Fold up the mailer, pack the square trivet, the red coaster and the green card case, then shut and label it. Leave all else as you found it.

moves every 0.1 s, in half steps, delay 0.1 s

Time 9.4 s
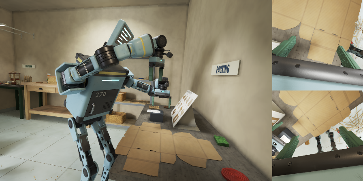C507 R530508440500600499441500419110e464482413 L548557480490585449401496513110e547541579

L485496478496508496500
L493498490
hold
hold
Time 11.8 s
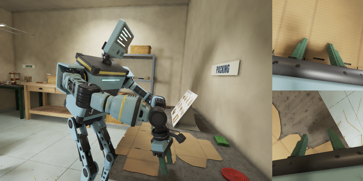C507 R537594370525597495449509415055e450527390 L540596451488584447402500521055e540560556

R503516500
hold
L499520501
hold
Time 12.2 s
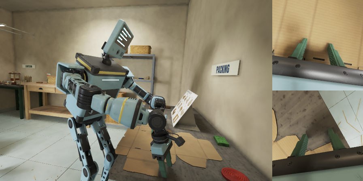C507 R537597370525597494448508415055e451528391 L540596451488583445402500521055e540561556

R500510500 L499518501
R496508501 L499514501
R487504504504500502500 L497510500
R469500507504504504500 L496508498503506500500
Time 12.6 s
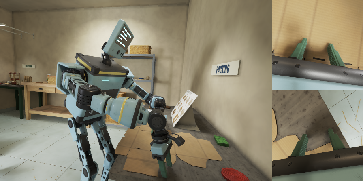C507 R537597370525597494449508415054e450528390 L540596451488583446402500521055e540561557

R449498509503508506500 L493504495503510500500
R437498509503510506500 L492504494501516501500
R435498509501510504500 L493504493500518500500
R436500507498506504500 L493504493500518500500
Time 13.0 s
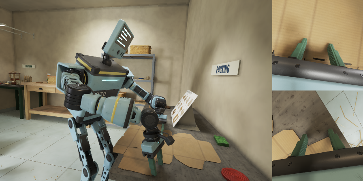C507 R526597371521598493444507418055e441527384 L539596450484583447404500530055e541560555

R440500506498502504500 L493504493500518500500
R442500505 L495504488500518500500
R440502503497502503500 L496504484501520501500
R441502500 L494504479500520500500
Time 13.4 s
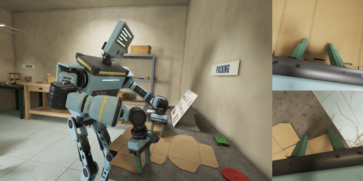C507 R512596373519598491442504419055e429525377 L538596448477583450409500542055e541559552

R442500499497500503500e451486482 L492504477500518500500
R446500501497500503500 L494504476500518500500
R450500502 L495504477500518500500
R460502501500502503500 L497504481500514500500
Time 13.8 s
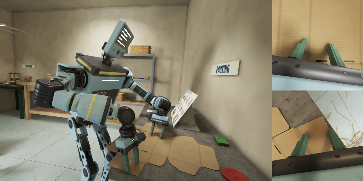C507 R500596373518598488441501419055e418523373 L536596443470583454416500555056e541558545

R473500500 L496500487500510500500
R490486504501504501500 L495486494501504499500
R505472509504508502500 L489470502500500494500
R517472525513522502500 L465464516499496479500
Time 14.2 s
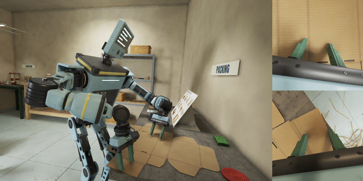C507 R496594374517598488439501421055e412522372 L535594441468584456420501560055e541557541

R525480542522538504500 L439470529500492465500
R529488558529550505500 L416478539501488453500
R531496564532556506500 L405486544499488446500
R534500569535558506500 L396488547498488442500
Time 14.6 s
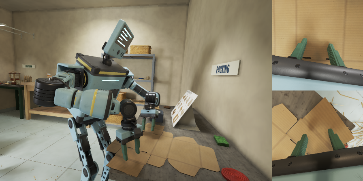C507 R501590384512599501418511444055e418521373 L521588448496589455419524554055e543556546

R535500571535560506500e532512511 L395486548498486442500
R527498556528548504500 L416486539498488453500
R518498535518530502500 L448490523500492470500
R513500523513520502500 L470494514501494480500
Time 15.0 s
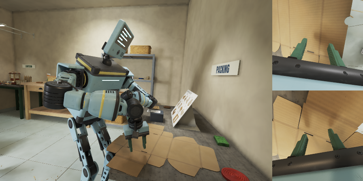C507 R508590397513597519403516482055e425524376 L501585457533583454430554546055e537561535

R510502520510518502500 L473496512501496483500
R510500520510518502500 L470496511501496486500e490486457
R510498520510516502500 L468496513501496486500e505450438
R510498520510516502500 L468496513499498484500e516400412
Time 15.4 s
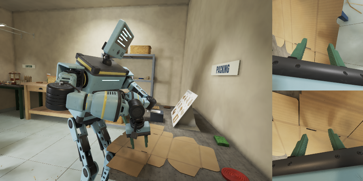C507 R510590401514596525401516497055e427526376 L495584460545578456435562544055e534561526

R517500533517530501500 L471508513501496483500e506384400
R530498554527548503500 L472526514502494482500e479404403
R538498568534558504500 L478544512502496487500e468436424
R540496570535560506500 L490554507e476460454
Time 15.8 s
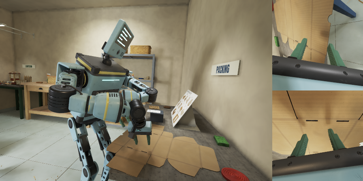C507 R515590410521591535404512526055e428528378 L488588463556571457443570542055e533540506

R534504558531552504500 L500548503e487480477
R525512539522536504500 L501530501500500500500e493496493
R512524522513520502500 L500514500
R505528509 L499506499
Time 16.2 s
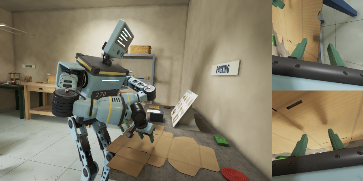C507 R522591421531584544418500558055e430533380 L488596464557570457444571542055e530535500

R500532500
R501524499500500500500 L500500500
R500514500
hold
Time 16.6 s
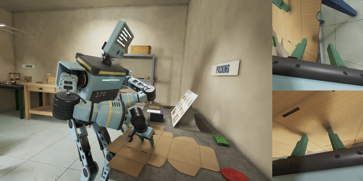C507 R522596422532584544419500559055e431536381 L488597464557570457443571542055e530535500

hold
L503500492500494500500
L508500482500490500500
L511500471501484501500
L514500462501480501500e487490482
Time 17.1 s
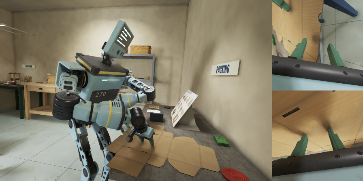C507 R522596422533584544419500559055e431536381 L489597462558570459442571540055e529536500

L514498460500478500500e481478474
L514492462500480500500e484480477
L511482474499486501500e494472484
L509468483498492504500e502458490
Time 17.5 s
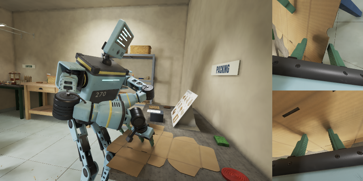C507 R522596422533584544419500559055e431536381 L492596454564571470436570531055e526533495

L515454489494498514500e529460517
L523450490489502524500e556474546
R497510503 L537456487486504538500
L547464484484506550500
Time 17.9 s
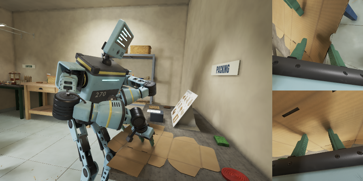C507 R522596422533583544420500560054e431536381 L494588451556576469428564527056e531526499

L556478478482510557500
L555494477485514557500
L549504479489518559500
L536510483490520558500
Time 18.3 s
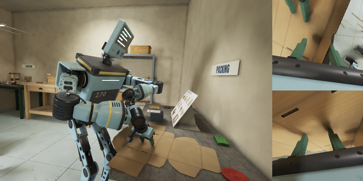C507 R522596422533583544420500560054e431536381 L504583447520588457410533527056e548525524

L520514490494518546500
L504514496497514532500e506510536
L499510499499508517500
hold
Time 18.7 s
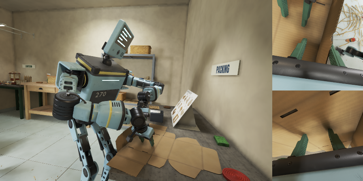C507 R522596422533584544420500560054e431536381 L507585445483587454408502539056e552528538

hold
L504502502500500500500
hold
hold
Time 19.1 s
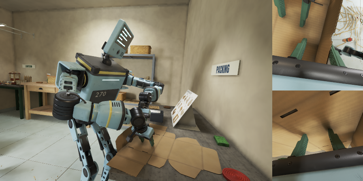C507 R522596422533584544420500560054e431536381 L507586445480586454408500540056e552528539

L503502503499502499460
L501502507500504500460
R497506500 L500504511500504500460
R503502500499496501500 L499504514500504500460
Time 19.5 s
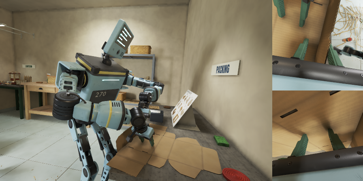C507 R522596422533584544420500560054e431536381 L507586446479586454409500541041e552528540

R516482499499484501500 L498504515500504500500
R527460494499474499500 L498504513501504499500
R525450477493464490500 L495504510
R509456459487456477500 L491504508500504500500
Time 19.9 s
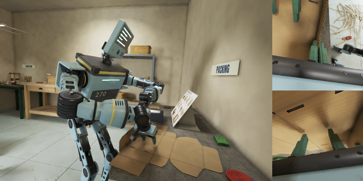C507 R525592421528584547414501551055e435534382 L507586448478586454410500544003e553528542

R490464439482452465500 L487502512501508501500
R473474424478450455500 L484502515501512501500
R468480421475448452500 L488502514501516501500
R467480419474448451500 L497502511501518501500
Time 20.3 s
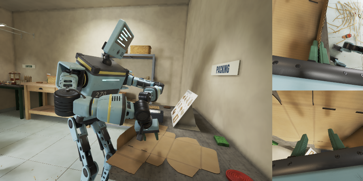C507 R524584409532583546405527517055e430532379 L505586450476586455412501548003e553528543

R471478421475448449500 L505502506501516501500
R468480421477448451500 L510502502500516503500
R468480421475448452500 L507502502
R468480424475448452500e462500491 L504502502500506500500
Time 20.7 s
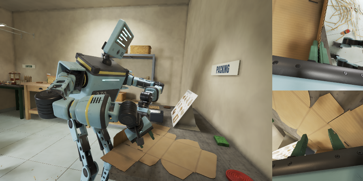C507 R517580392544577546423559474055e417534375 L505586452471586459418500558003e553528544

R474484439480458461500
R482488457486470472500
R492494477492484486500
R497498494496494496500
